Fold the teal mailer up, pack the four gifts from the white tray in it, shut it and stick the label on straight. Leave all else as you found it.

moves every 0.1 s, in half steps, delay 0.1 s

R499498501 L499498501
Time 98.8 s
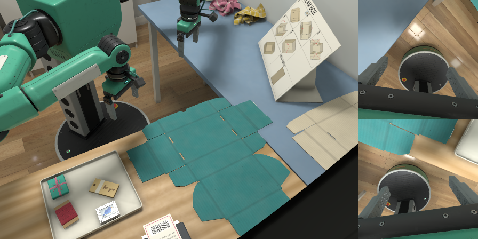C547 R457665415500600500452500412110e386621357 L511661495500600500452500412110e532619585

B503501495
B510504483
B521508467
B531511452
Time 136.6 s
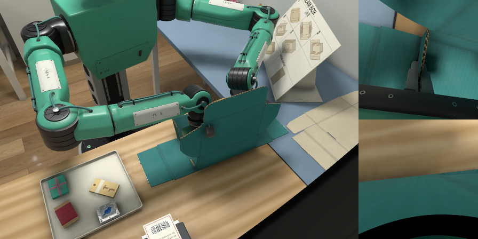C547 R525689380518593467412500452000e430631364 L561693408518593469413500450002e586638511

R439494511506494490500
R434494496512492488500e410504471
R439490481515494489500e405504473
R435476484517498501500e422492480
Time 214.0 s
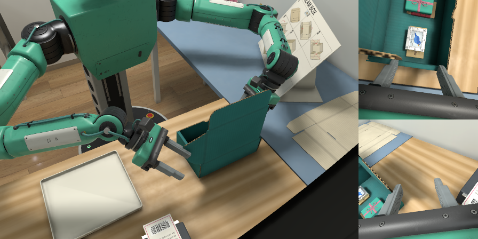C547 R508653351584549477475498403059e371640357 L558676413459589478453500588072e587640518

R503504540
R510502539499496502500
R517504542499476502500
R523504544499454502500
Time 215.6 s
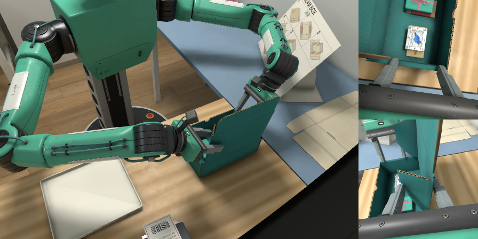C547 R529653372577550539546497412051e397645357 L558676414459589478453500588072e587640518

hold
R500500500500500500497
hold
R502500501500500500497
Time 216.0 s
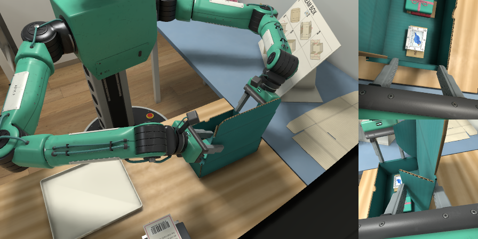C547 R529653371578550539546497411045e397645357 L558676414459589478453500588072e587640518

hold
R502498501500500500497
hold
R500500500500500500497
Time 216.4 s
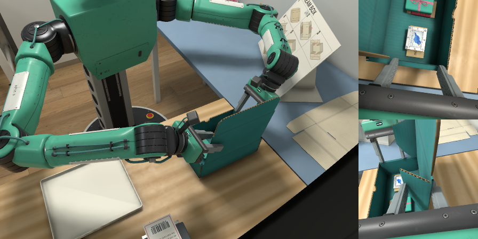C547 R529653371577550539546498411040e397645357 L558676414459589478453500588072e587640518

R500500500
R500500500500502500497
hold
R502500501500500500497
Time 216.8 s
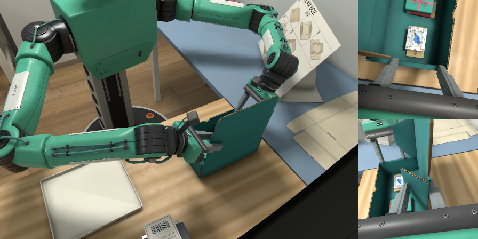C547 R529653371578550539546498411034e397645357 L558676414459588478453500588072e587640518

hold
R500500500500500500497
hold
R500500500500500500497
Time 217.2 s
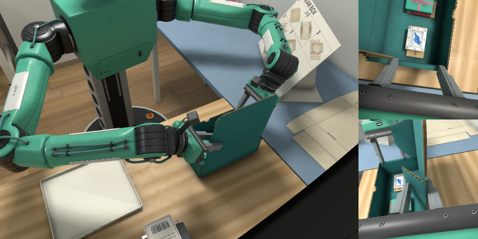C547 R529653371577550539546498411029e397645357 L558676413459588478453500588072e587640518

hold
R502500501500500500497
hold
R502500501500502500497
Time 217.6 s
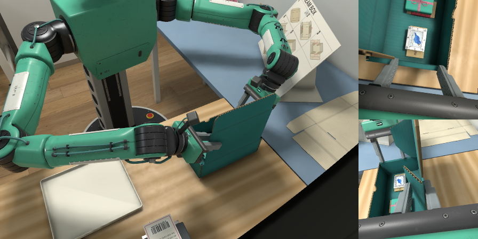C547 R529653371577550539546498411024e397645357 L558676413459588478453500588072e587640518

hold
R502500501498500499497
hold
R500500500500500500497
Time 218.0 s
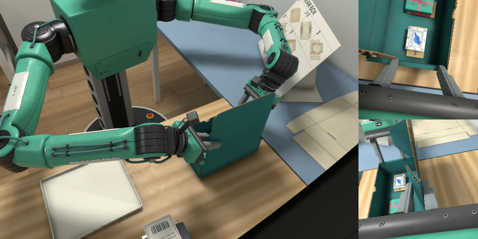C547 R529653371578549539546497411018e397645357 L558676413459589478453500588072e587640518

hold
R500500500500500500497
hold
R502498501500500500497
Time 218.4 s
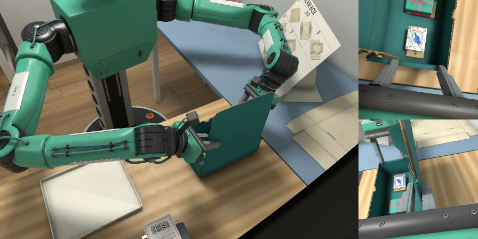C547 R529653371578549539546497411013e397645357 L558676413459588478453500588072e587640518

hold
R502500501499502502497
hold
R500500500
